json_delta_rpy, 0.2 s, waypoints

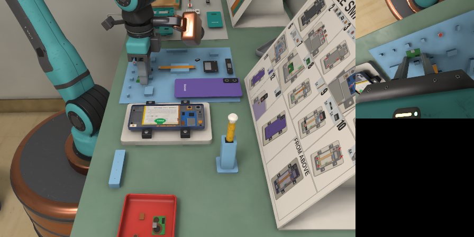R 317 -62 875, 0 0 -100, -25 97 0, 33. Camera 679 -702 1364, -30 69 -66, 93 37 -3

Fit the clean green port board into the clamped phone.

{"arm": {"position": {"x": 0.0, "y": -0.5, "z": 18.3}, "grip": 0.27}}
